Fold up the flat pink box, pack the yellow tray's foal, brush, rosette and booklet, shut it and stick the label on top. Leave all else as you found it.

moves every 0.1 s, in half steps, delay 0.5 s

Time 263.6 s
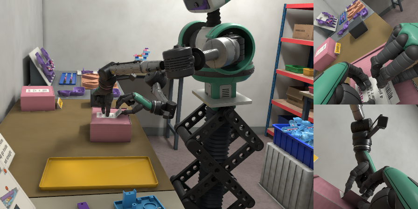C515 R467598597412547489454412494014t515531624i523560625m506560625r490540560l478540554e503580686 L451601594499600500533500406025t515475624i523434625m506435624r490458559l478459554e519535518

R524498503t500504499e522516505 Li500501500l501501501
R534496502t500505499e526520507 Lt500496500m500499501
R540496504t500507499l501499501e534524508 Lt498496500r500501501l500501501
R534496502e528520507
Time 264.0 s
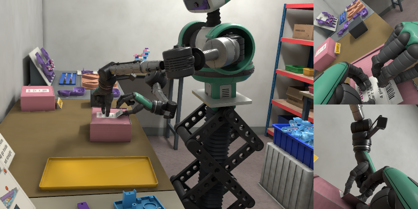C515 R468598597412547489454412494019t515526625i523560625m506560625r490540564l478540558e504581687 L451601594499600500533500406025t515475624i524434625m506436624r490458557l478458552e519535518

Rt499508498 Lt495500500r500500501
Rt499503499 Li500498501m500498501r500500501l501500501
Rt500501500 Lt496502501r500500502l501500502
Lt496503501r500501502
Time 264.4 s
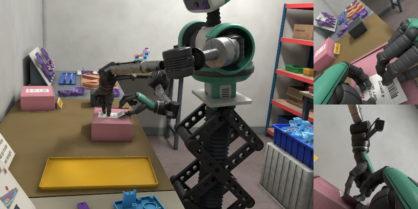C515 R471598598412546489454411494020t516525625i523561625m506560625r490540566l478540559e508584688 L452601594500600500533500406021t519472623i524436624m506436624r490458558l479459553e520535518

Lm500497501r500501503l500501502
Li500497501l500501502
R494504498 Lr500500502
R492504498 Lt496504501l501500502
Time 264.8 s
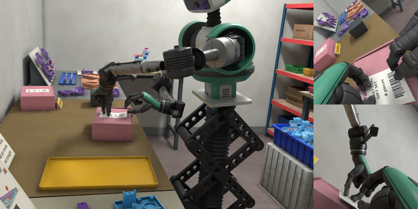C515 R476597599412547489454412494013t515533624i523561625m506560625r490540566l479539559e511586689 L452601594499600500533501406019t519469623i523436624m506436624r490458559l479460554e520535518

Lr500500502
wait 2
R527494515500504500500e529516511 L500506494
R551488530500508498500e555528523 L504488496
R536488544e552520542 L528484503498504498500
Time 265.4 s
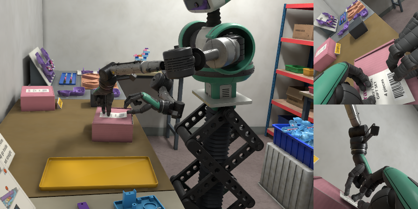C515 R476598599412547489454412494013t515533624i523561625m506560625r490540566l479539559e511586689 L452601594499600500533501406019t519469623i523436624m506436624r490459563l479461557e520535518

R506492550502500500500 L556486509500508500500m500499501r500500502l500500501
R490494553502498500500 L571494513500510500500t500501500
R485496555500496498500 L569498511500510500500r500500501l500500501
R469496570500496496500 L554506507
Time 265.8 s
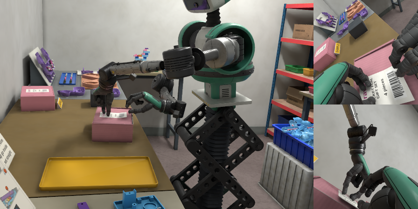C515 R479597601412547490453412495013t515533624i523561625m506560625r490540566l479539560e513587690 L452601593500600500533500406023t516472624i523434625m506434624r490459565l479461558e520535518

R452494586500496496500 L538514504
R442490593500496494500e490430597 L520522503
R444490585502496492500e492428584 L506526502
R464492552
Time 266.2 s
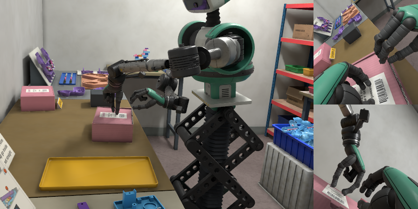C515 R481595611413548491452412494013t515533624i523561625m506560625r490540566l479539559e519588700 L463598595500600499528500404026t515473624i523433625m506433625r490460566l479461559e524533514

R487498517
Li501498500m501498501
R498502498 Lm501497501
R496500504t500496500i500504500m500504500 L500508498t500503501i501494501m501494502
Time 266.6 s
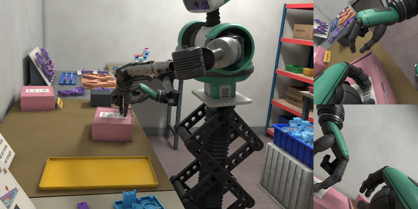C515 R471594628415552488449414493013t515533624i523561625m506560625r490540566l479539559e518577718 L470601596499600500526500404025t515474624i523433625m506434625r490460566l479461559e527534511

R485498525500498498500t500491500i500509500m500510500 L500476498t500510501i500488501m500487502e500482498
R472494545500498494500t500486500i500514500m500515500 L500438492t500519500i500480500m500479501
R472490551502498494500t500485500i500514500m500515500 L497424468m500483499
R478492547502498494500 L495438438t500508499i500494499m500494499
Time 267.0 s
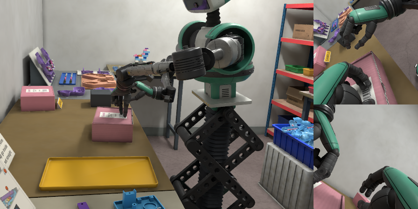C515 R468593633416553488447415492013t515533624i523561625m506560625r490540566l479539559e518571725 L470601597499600500526500404025t515474624i524434625m506434624r490460566l479461559e527534511

R482492537500498496500 L494458416t500502500m500501500
R483494531500498496500 L492468408i500502500
R485496529502498496500 L492476406e545490476
R485494529502498496500 L490476406e541488480
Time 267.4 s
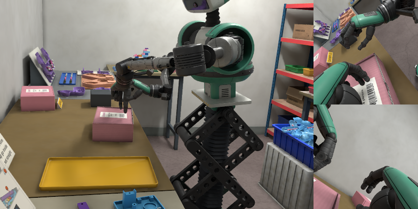C515 R464593639418555487445417491036t515522624i523573625m506573625r490540566l479539559e519567729 L470593595500600499526500404055t515487625i524417626m507417626r490460566l479461559e528531511

R487494529500500496500 L492476406
R487494529500500496500 L492474406
R487496529502498496500 L492478406
R487496527502498496500 L492478414
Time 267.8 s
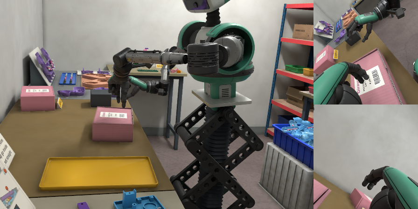C515 R461592647420558486443419490050t515514624i523579625m506580625r490540566l479539559e521558737 L469585578500600500526500404061t515491624i524415625m507415625r490460566l479461559e537529505

R493496516 L495486446
R496498506 L499496480
L500500498
hold
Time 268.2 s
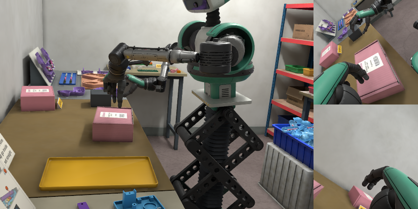C515 R458591653422561486440420489050t515514624i523579625m506580625r490540566l479539559e524552741 L467579558500600500526500403061t515491624i524416625m507416626r490460566l479461559e545527501

hold
hold
R504498500
hold
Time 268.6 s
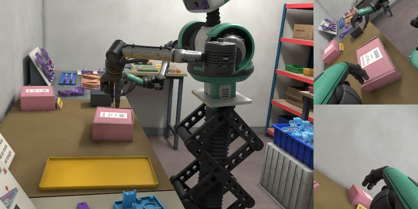C515 R456590655423562485439421488050t515514624i523579625m506580625r490540566l479539559e525547743 L466577548500600500526500403061t515491624i524416625m507416626r490460566l479461559e549527500

R504498502
hold
hold
hold
hold
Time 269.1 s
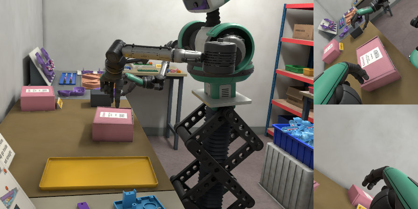C515 R457590655423562485439421488050t515514624i523579625m506580625r490540566l479539559e525547743 L466577548500600499526499403061t515491624i524416625m507416626r490460566l479461559e548527500

hold
hold
hold
hold
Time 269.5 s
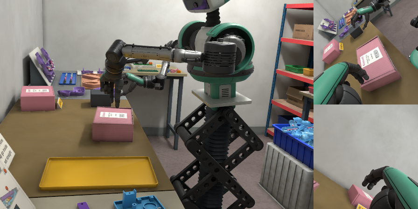C515 R457590656423562485439421488050t515514624i523579625m506580625r490540566l479539559e526547743 L466577548500600499526499403061t515491624i524416625m507416626r490460566l479461559e548527500

hold
hold
hold
hold
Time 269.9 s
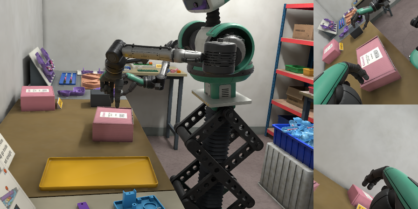C515 R457590656423562485439421488050t515514624i523579625m506580625r490540566l479539559e526547743 L466577548500600499526499403061t515491624i524416625m507416626r490460566l479461559e548527500

hold
hold
hold
hold
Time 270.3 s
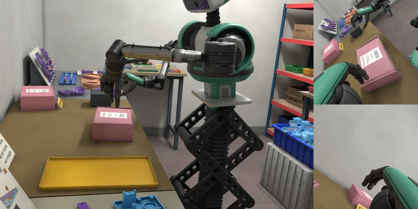C515 R457590656423562485439421488050t515514624i523579625m506580625r490540566l479539559e526547743 L466577548500600499526499403061t515491624i524416625m507416626r490460566l479461559e548527500

done
